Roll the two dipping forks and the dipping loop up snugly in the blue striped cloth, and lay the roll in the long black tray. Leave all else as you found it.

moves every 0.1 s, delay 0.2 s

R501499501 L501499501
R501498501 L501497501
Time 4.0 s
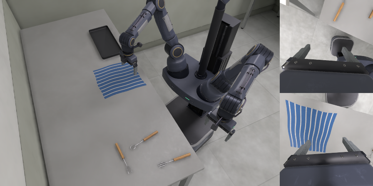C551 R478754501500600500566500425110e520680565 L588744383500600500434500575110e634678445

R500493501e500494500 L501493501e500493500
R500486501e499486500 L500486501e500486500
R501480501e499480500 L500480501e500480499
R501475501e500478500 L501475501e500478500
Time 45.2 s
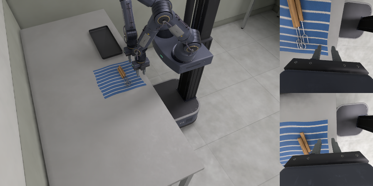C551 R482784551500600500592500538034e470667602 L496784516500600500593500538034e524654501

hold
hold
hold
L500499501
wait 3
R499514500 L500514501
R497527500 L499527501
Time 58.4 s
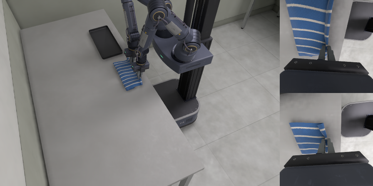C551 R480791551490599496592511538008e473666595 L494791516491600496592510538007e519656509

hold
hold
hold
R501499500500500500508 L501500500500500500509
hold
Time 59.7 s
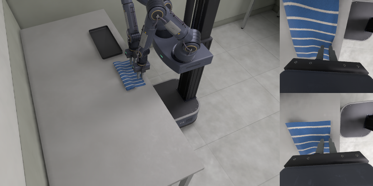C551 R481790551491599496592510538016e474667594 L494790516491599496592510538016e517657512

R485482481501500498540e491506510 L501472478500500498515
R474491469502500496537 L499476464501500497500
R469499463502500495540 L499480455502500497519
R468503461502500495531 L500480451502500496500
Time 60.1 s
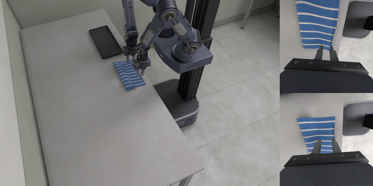C551 R476781545492600497592508538041e474664600 L495778510492600496592509538029e530650500

R473506466502500496500 L500480452501500496509
R483513479 L499479452501500496500
R492521490 L499480455501500497500
R498526498 L500488472501500498500
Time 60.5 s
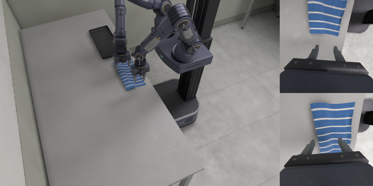C551 R464783530500600500593500538079e467676594 L494770489497600499592503538050e543650486

R500525500499500500484 L501496491
R500517502
R500508502
hold
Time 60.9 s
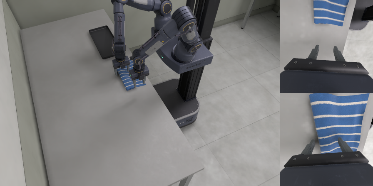C551 R462793529500600500592500538079e465683589 L494766479500600500592500538050e548650481

hold
hold
R500500501500500500483 L500499501
hold
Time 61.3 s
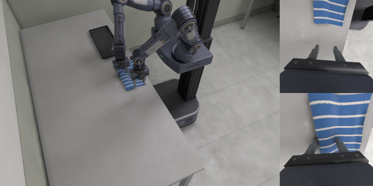C551 R462795529500600500592500538063e464685589 L494766479500600500592500538050e548650481

R501500501500500500495
R501499500500500500490
hold
R501499501500500500509
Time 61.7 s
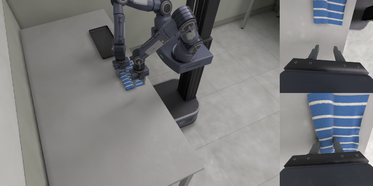C551 R462795529500600500592500538038e464685588 L494766479500600500592500538050e548650481

hold
hold
hold
hold
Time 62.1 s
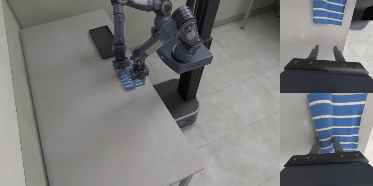C551 R462795529500600500592500538046e464685588 L494766479500600500592500538050e548650481

hold
hold
R500500501500500500497
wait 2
R501499500
R501499500500500501497
hold
R501499501500500500497
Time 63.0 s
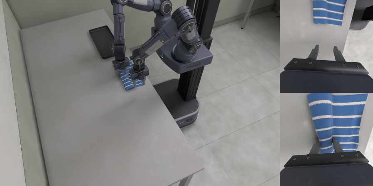C551 R462795529500600500592500538043e464685588 L494766479500600500592500538050e548650481

hold
R500499501499500500497
hold
R500499501500500500497
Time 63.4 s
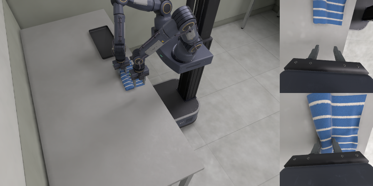C551 R462795529500600500592500538037e465685588 L494766479500600500592500538050e548650481

hold
R501500501500500500497
hold
R501500501500500500497
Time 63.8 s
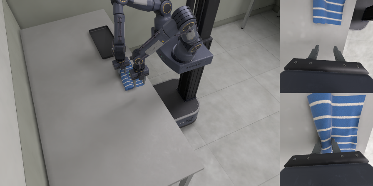C551 R462794529500600500592500538032e464685588 L494766479500600500592500538050e548650481

hold
hold
hold
hold
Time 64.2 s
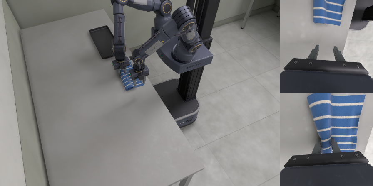C551 R462794529500600500592500538032e464685588 L494766479500600500592500538050e548650481

hold
hold
hold
hold
R501494501500500500490
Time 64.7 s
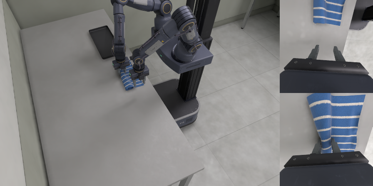C551 R462795529500600500592500538032e464685588 L494766479500600500592500538050e548650481

R501487501500500500490
R500479501500500500490
R500472501500500500490
R500467501500500500490e504484512
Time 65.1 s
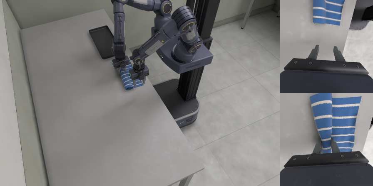C551 R462791529500600500592500538029e465683589 L494766479500600500592500538050e548650481

R500465503e504484514
R496468508e504485517
R495476509e503488515
R498490506500500500500
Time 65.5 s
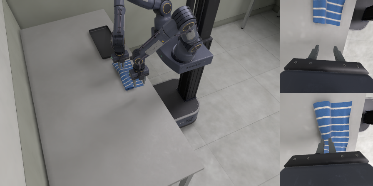C551 R462777529500600500592500538013e467676594 L494766479500600500592500538050e548650481

hold
hold
R500505501500500500540
R500510501500500500540
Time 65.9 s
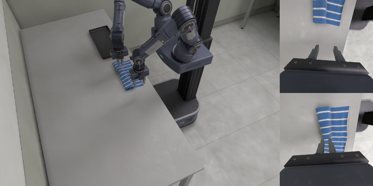C551 R461773531500600500592500538013e468673598 L494766479500600500592500538050e548650481

R500513501500500500540
R501514500500500500540
R500516500500500500540
R500519501500500500538
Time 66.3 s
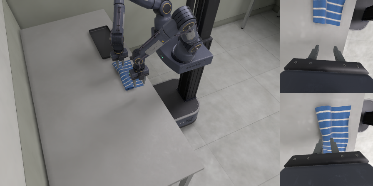C551 R461778531500600500592500538033e467675596 L494766479500600500592500538050e548650481

R500522501
R501524501
R501524501
R501521501499500501485
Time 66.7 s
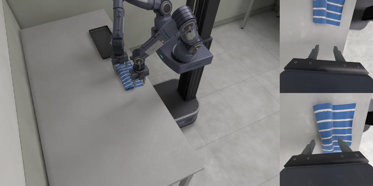C551 R461787531500600500592499538078e465679594 L494766479500600500592500538050e548650481

R501515501
R500508501500500500500
hold
hold
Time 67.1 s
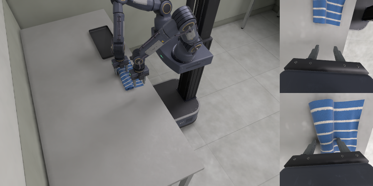C551 R461795531500600500592500538064e464684591 L494766479500600500592500538050e548650481

hold
R501499501500500500483
hold
hold
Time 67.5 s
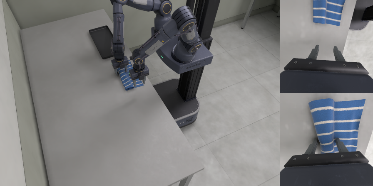C551 R460795531500600500592500538056e464685590 L494766479500600500592500538050e548650481

hold
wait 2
R501500501500500500497
hold
hold
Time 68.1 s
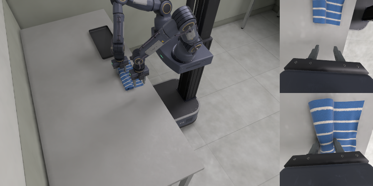C551 R461795531500600500592500538046e464685590 L494766479500600500592500538050e548650481

R500499500499500501497
R500499500499500501497
R501499501500500500500
R501500501500500500497
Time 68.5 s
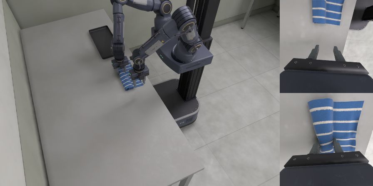C551 R461795531500600500592500538042e464685590 L494766479500600500592500538050e548650481

R500500501500500500500
R500499501500500500497
hold
R501499501500500500497
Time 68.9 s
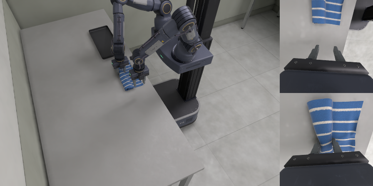C551 R461795531500600500592500538037e464684590 L494766479500600500592500538050e548650481

hold
R501500501500500500497
hold
R501500501500500500497
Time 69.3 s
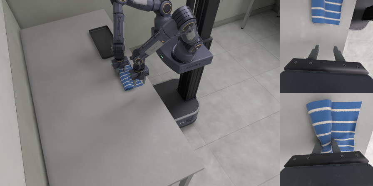C551 R460795531500600500592500538032e464684590 L494766479500600500592500538050e548650481

hold
R501500501500500500497
hold
R501500501500500500497
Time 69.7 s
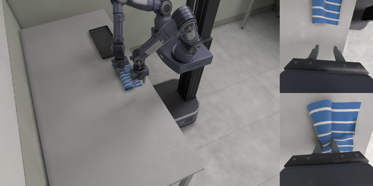C551 R461795531500600500592500538028e464684590 L494766479500600500592500538050e548650481

hold
R500500501500500500497
R500500501500500500497
hold
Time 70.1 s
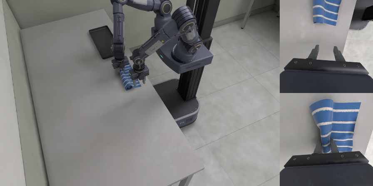C551 R461795531500600500592500538025e464684590 L494766479500600500592500538050e548650481

hold
R501498501500500500490
R501497501
R501498501
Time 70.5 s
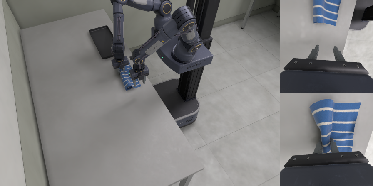C551 R461795531500600500592500538024e464684590 L494766479500600500592500538050e548650481

R500499500
R500499500499500500496
hold
hold
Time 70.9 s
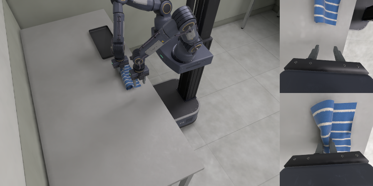C551 R461794531500600500592500538017e464684590 L494766479500600500592500538050e548650481

hold
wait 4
R500493500
R500485500
R501476501
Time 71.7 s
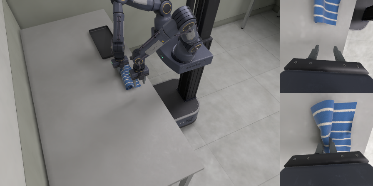C551 R461794531500600500592500538017e464684591 L494766479500600500592500538050e548650481

R501470502e504486510
R500465502e504484513
R498464505e505484514
R494468512e504485517
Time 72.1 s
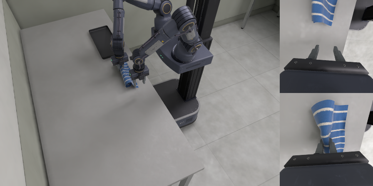C551 R461787531500600500592500538017e465679594 L494766479500600500592500538050e548650481

R489473520501500500500
R483481529
R478488538
R475495545500499499500
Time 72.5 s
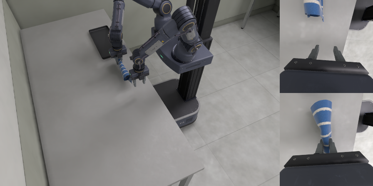C551 R458772536500600500592500538017e467672602 L494766479500600500592500538050e548650481

R473497548
R471498549501500499500
R471498549501500499500e500502535
R471498549
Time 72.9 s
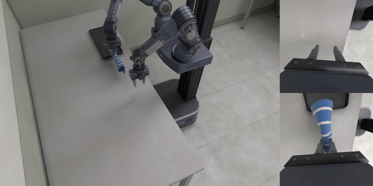C551 R448769553501600500592499539017e468668616 L494766479500600500592500538050e548650481

R471498550
R472497549500499499500
R472498549
R471498549501500500500
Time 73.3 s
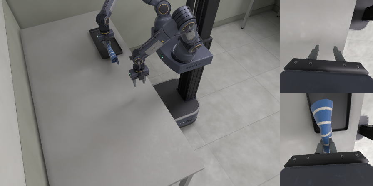C551 R435768574502600501592498539017e469669631 L493766479500600500592500538050e548650481

R471498549501500500500
R472498548
R472498548501500499500e499512520
R471498550
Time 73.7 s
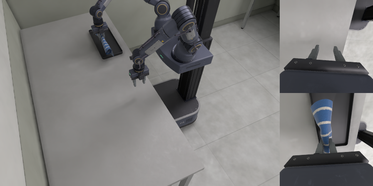C551 R423768595504600501592496540017e470670641 L493766479500600500592500538050e548650481

R474498545
R485498528500499500500
R495499511
hold
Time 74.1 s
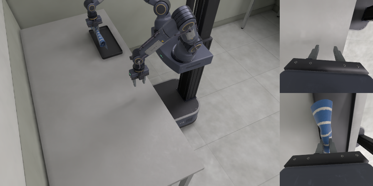C551 R411767615505600502592495540017e470675648 L493766479500600500592500538050e548650481

hold
hold
hold
R501498499
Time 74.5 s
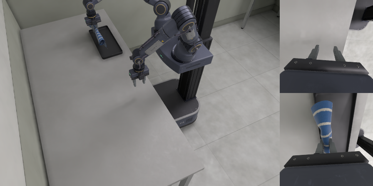C551 R409767618505600502591495541017e470676649 L493766479500600500592500538050e548650481

R501498498
hold
hold
hold
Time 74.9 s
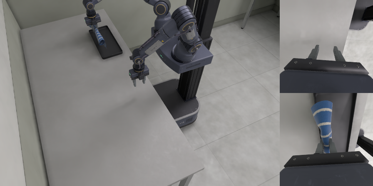C551 R409767617505600502591495541017e470676649 L493766479500600500592500538050e548650481

hold
hold
hold
hold
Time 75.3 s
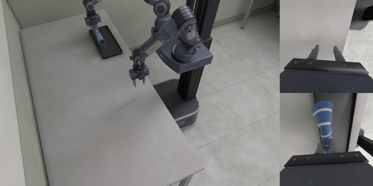C551 R409767617505600502591495541017e470676649 L493766479500600500592500538050e548650481

R502512501501500497500
R503525501503500494500
R505530501504500492500
R507527502505500491500
R510525504506500488500
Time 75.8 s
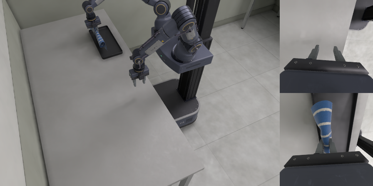C551 R410772617509599504591490540017e467679648 L494766479500600500592500538050e548650481

R513522506507500486500
R514517506506500486500
R516515506506500487500
R516511506506500488500
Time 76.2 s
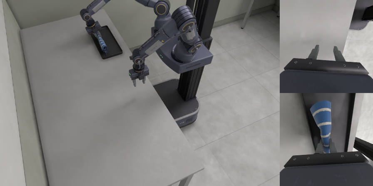C551 R413783619526596511588472539017e460690642 L493766479500600500592500538050e548650481

R516509507506500488500
R516508507505500488500
R516508507505500489500
R510505504503500493500
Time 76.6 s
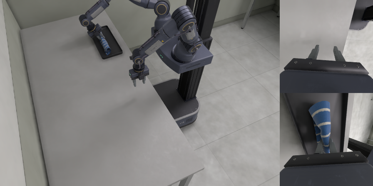C551 R419789622543588519580452535017e456698638 L493766479500600500592500538050e548650481

hold
hold
hold
hold
hold
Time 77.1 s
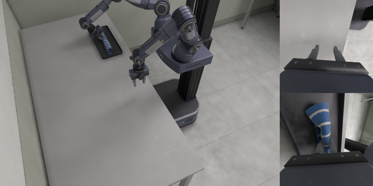C551 R423791623553582523575442533017e455703635 L493766479500600500592500538050e548650481

R503497501500500500512
R506495502500500500527
R507494503
R506493503500500501539
R503494501
R500495499500500500523
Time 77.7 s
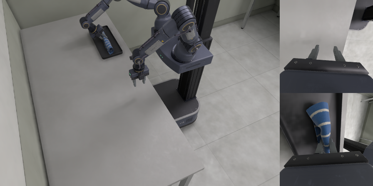C551 R425790624553582523575442533022e456701637 L493766479500600500592500538050e548650481

R494496497
R489497495
R486497493
R484495492
